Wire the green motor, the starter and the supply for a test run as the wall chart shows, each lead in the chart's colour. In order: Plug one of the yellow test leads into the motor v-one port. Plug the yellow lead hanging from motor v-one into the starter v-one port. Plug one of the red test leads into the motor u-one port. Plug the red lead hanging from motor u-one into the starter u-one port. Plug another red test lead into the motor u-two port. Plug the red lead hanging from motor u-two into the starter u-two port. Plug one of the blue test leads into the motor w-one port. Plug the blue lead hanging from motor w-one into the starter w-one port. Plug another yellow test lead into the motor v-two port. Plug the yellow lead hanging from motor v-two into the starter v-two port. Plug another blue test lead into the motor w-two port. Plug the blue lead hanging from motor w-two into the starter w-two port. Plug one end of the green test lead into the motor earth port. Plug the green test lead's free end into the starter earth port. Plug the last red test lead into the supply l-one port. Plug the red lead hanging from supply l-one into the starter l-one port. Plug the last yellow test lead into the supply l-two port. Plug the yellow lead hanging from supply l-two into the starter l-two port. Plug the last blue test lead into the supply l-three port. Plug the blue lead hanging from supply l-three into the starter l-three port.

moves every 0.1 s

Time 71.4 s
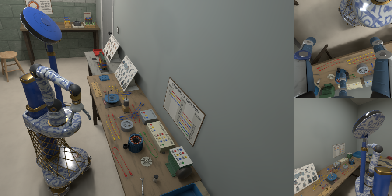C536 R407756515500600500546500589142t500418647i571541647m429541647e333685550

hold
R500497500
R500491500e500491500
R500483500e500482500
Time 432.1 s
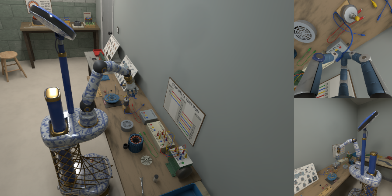C536 R502765617529595511571471564004t500487645i506506643m495507643e440668555

R494468484516530495500
R495466487518529495500
R495465488519528495500
R496465489521527496500
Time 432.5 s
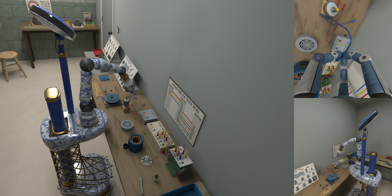C536 R500750612542588521586454519004t500487645i506506643m495507643e419664549

R496465489522526497500
R496464489523525497500
R496463489524524498500
R496459489524522499500
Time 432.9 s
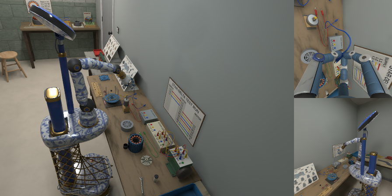C536 R499734608555577532583452471004t500487645i506506643m495507643e400665544

R497455489523520500500
R497452490520517501500e468510495
R498450491516513501500
R498450491511508502500
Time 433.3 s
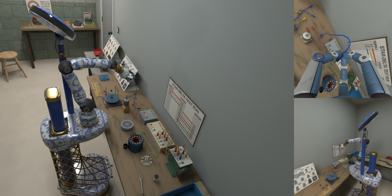C536 R497713604562568539574465442004t500487645i506506643m495507643e386669542

R498450491508505502500
R498450491505503502500
R498449492504502502500
R499449492504502503500
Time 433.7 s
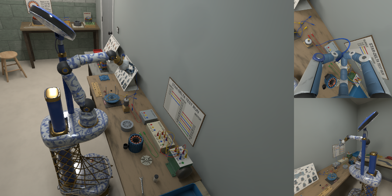C536 R496691600562567542572473437004t500487645i506506643m495507643e384670541

R499449492505503503500
R499450493505503502500
R499450494504503502500
R500449494504502502500
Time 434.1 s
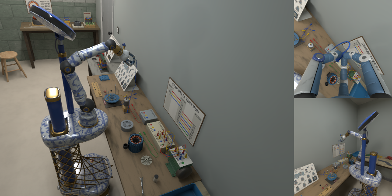C536 R495670597561566543570479432004t500487645i506506643m495507643e389668542

R500450495505502502500
R500459496504502502500
R500471496503502501500
R500485497
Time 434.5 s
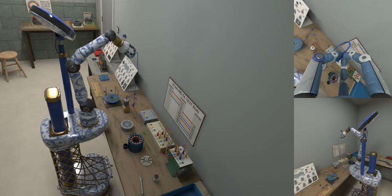C536 R495655595561565545569485429004t500487645i506506643m495507643e397666543

R499494497t500520489i481487485m518486485
R499499498t500515492i487490490m513489490
hold
R500500499
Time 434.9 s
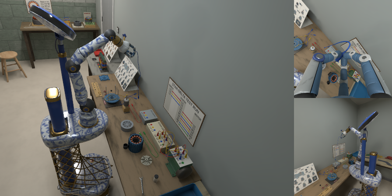C536 R494654594561565545569485429004t500487645i506506643m495506643e397666543

hold
R500500499
hold
hold
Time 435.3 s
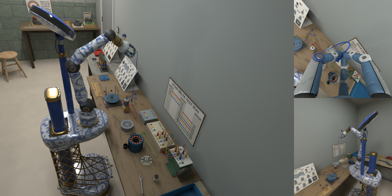C536 R494654594561565545569485429004t500487645i506506643m495507643e397666543

hold
hold
hold
hold
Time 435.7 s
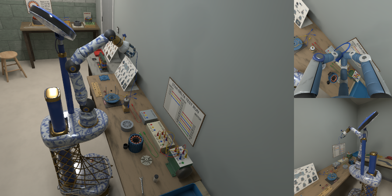C536 R494654594561565545569485429004t500487645i506506643m495507643e397666543

hold
hold
hold
hold
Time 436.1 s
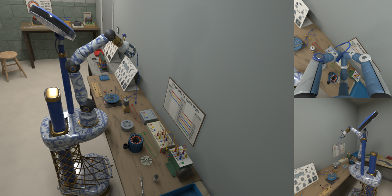C536 R494654594561565545569485429004t500487645i506506643m495507643e397666543

hold
hold
hold
hold
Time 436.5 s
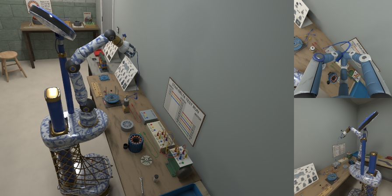C536 R494654594561565545569485429004t500487645i506506643m495507643e397666543

hold
B500495500
B500486500
B499476500
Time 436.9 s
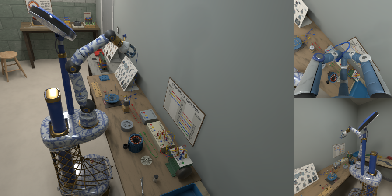C536 R495654592561565545569484429004t500487645i506506643m495507643e398666541

B499467500
B499460500
B499453500
B499449500
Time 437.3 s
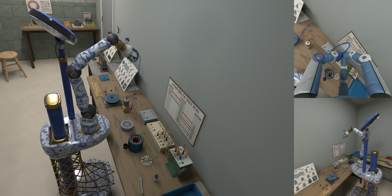C536 R502654574561565545569484429004t500487645i506506643m495507643e404666526

B499447500
B499446500
B499446500
B499450500
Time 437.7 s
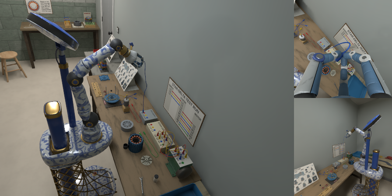C536 R511654553561565545569485429004t500487645i506506643m495507643e412666505

B498454500
B499461500
B499469500
B500478500
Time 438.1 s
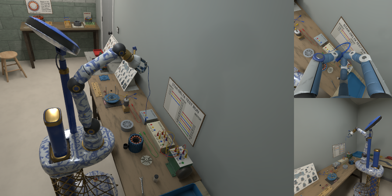C536 R516654540561565545569485429004t500487645i506506643m495507643e418666490

B500488500
hold
hold
hold
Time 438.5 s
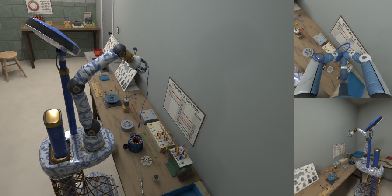C536 R517654538561565545569485429004t500487645i506506643m495507643e419666487

hold
hold
hold
hold
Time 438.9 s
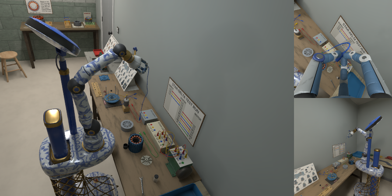C536 R517654538561565545569485429004t500487645i506506643m495507643e419666487

hold
hold
hold
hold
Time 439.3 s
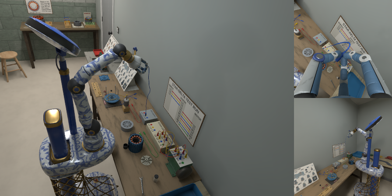C536 R517654538561565545569485429004t500487645i506506643m495507643e419666487

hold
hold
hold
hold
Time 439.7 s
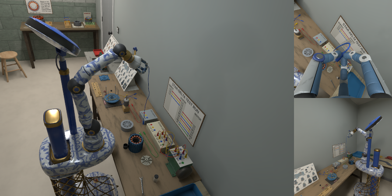C536 R517654538561565545569485429004t500487645i506506643m495507643e419666487

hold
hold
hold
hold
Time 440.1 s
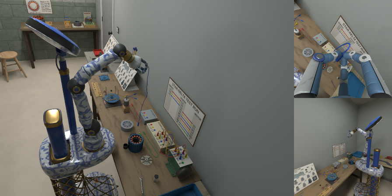C536 R517654538561565545569485429004t500487645i506506643m495507643e419666487

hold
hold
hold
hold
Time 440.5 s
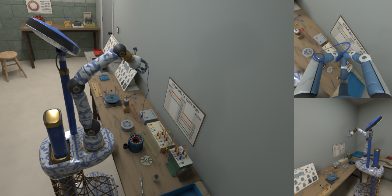C536 R517654538561565545569485429004t500487645i506506643m495507643e419666487

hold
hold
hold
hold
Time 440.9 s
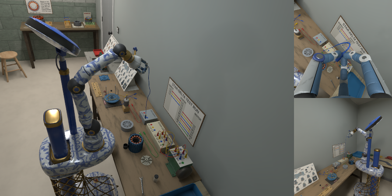C536 R517654538561565545569485429004t500487645i506506643m495507643e419666487

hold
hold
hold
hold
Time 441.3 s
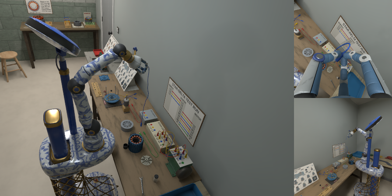C536 R517654538561565545569485429004t500487645i506506643m495507643e419666487

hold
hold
Re502500493
hold
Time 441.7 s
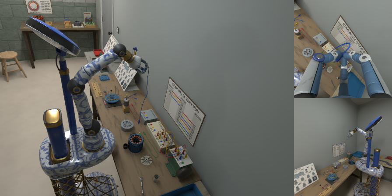C536 R517654538561565545569485429004t500487645i506506643m495507643e420666486

R500500493e501500491
R501499481
R502500473500502502500
R502502472499506505500
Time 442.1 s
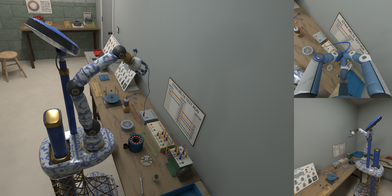C536 R517654529561566544568486428004t500487645i506506643m495507643e419666483

R502505474498511508500t500517491i485489489m515488489
R502506472498515510500t500519489i482487486m517487486
R501507468498518510500t500521487i480486483m520485483
R499507465497519510500t500522486i479485482m521484481
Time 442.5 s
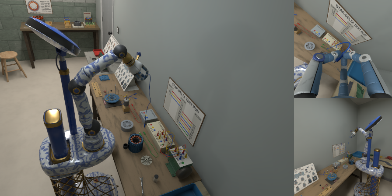C536 R517657516559575529552492415004t500487645i506506643m495506643e421665484

R498507462496519509500i478485482
R497507459497519509500
R495509458497520509500t500522487
R492512457497520509500
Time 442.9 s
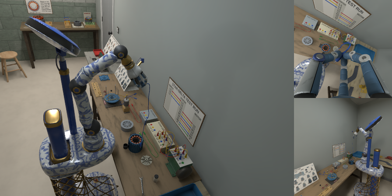C536 R515661499554583510527494404004t500487645i506506643m495506643e422665486

R491514459498519509500
R489517459499518510500
R488519462500517511500
R488520465501516511500
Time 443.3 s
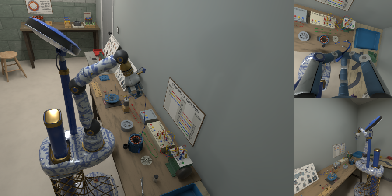C536 R511668484544590499506496400004t500487645i506506643m495506643e421665487

R488521469501516511500
R488522471500516512500
R488520476500514511500
R488515479500511508500
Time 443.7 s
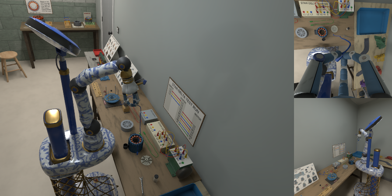C536 R505678470527596492483497402004t500487645i506506643m495506643e422665487

R488516482499507505500
R490522485
R492523489t500520488i481486484m519486484
R493516491t500522487i479485482m521484482
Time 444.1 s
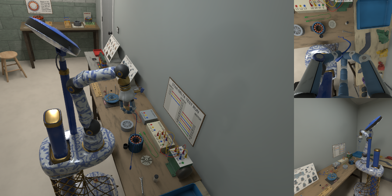C536 R501685465524597490478495402004t500487645i506506643m495506643e417666488

R495510494
R498508496t500520488i481486484m519486484
R499508498t500515492i486489490m513489489
R499508500
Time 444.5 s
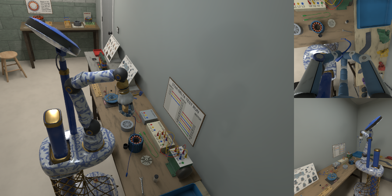C536 R499690463524597490478495402004t500487645i506506643m495506643e414667488

R500508500
R500509500
R500510500
R500512500
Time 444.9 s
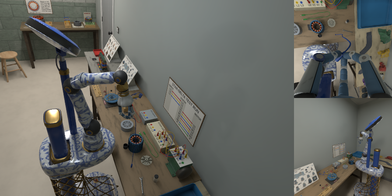C536 R499694463524597490478495402004t500487645i506506643m495506643e413668489

R501517501501500500500
R504524502502499499500
R509532504504499497500t500517491i485489488m515488488
R516539506504499495500t500519489i482487486m518487486
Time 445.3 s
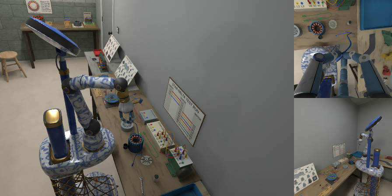C536 R502706464527596494479499402004t500487645i506506643m495506643e410668489

R524540509503499491500t500522487i479486483m520485483
R532535513502499485500t500523486i478485481m521484481
R538529516501499481500
R542524517500499479500
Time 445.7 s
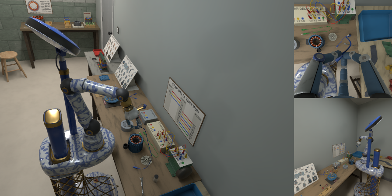C536 R515719468542590496481505402003t500487645i506506643m495506643e409669489

R544522517500500478500
R544521517499500478500
R544520517499500478500
R544520517500499478500
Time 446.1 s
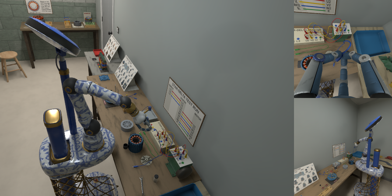C536 R537728476569572495483510402003t500487645i506506643m495506643e412668489

R542520516500499478500
R541519516499499479500
R541519517499500480500
R543520517499501481500
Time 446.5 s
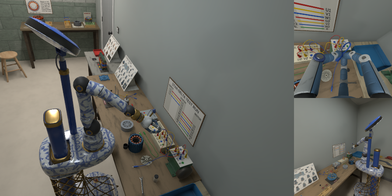C536 R555736482586550494486513402003t500487645i506506643m495506643e427664489

R543519516498504484500
R542519515497507489500
R538519514496510494500
R535518513495512498500
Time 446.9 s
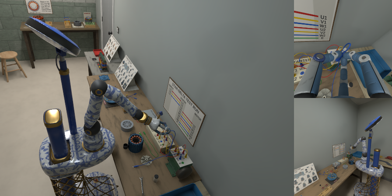C536 R572744488591538482476511403003t500487645i506506643m495506643e452665487

R533517512495515501500e555514504
R533517512494518503500
R534518513493520504500
R536521513491522504500
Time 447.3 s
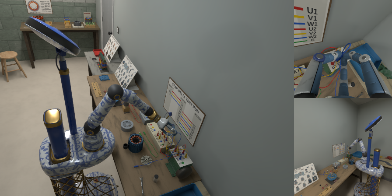C536 R586752491580540456452501412003t500487645i506506643m495506643e476673490

R536523510489522502500
R536526506486521499500
R532530499483517496500
R526536492482511494500
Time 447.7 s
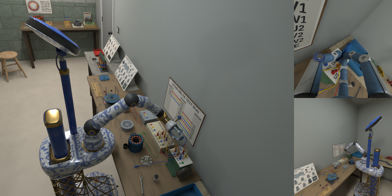C536 R599764491565527429430485431003t500487645i506506643m495506643e500693501

R517537490485506495500
R509533494492502497500
R503523498t500520488i481486484m519486483
R500510500t500518490i484488487m517487486
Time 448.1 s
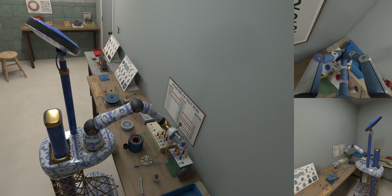C536 R602775488563517424427480435004t500487645i506506643m495506643e510709507

Rt500516492i486489490m514489489
R500500500
hold
R500502501499500499500t500516491
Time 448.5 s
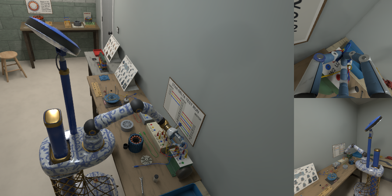C536 R602775488563517424427480435004t500487646i506506643m495507643e510709507

R499506504499500498500i486489489
R499511505499501498500
R499514503
R499513502
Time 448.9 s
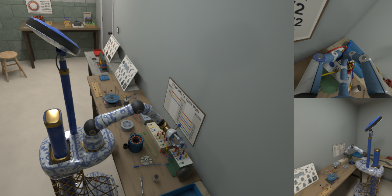C536 R602779490562515423426481436004t500487646i506506643m495507643e511713509

R500509501
R500504500
hold
hold
hold
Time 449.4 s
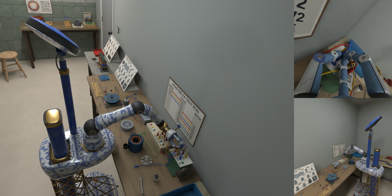C536 R601782490562515423426481436004t500487646i506506643m495507643e512715510

R500501499499500499500
R500503498
R500503498
R500502498
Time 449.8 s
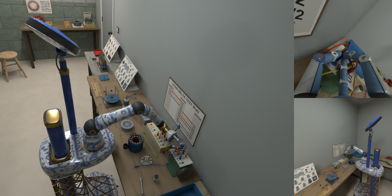C536 R602783490563513423426481436004t500487646i506506643m495506643e512716510

hold
R500502499
R500502499
R500503499t500517490i484488488m515488488
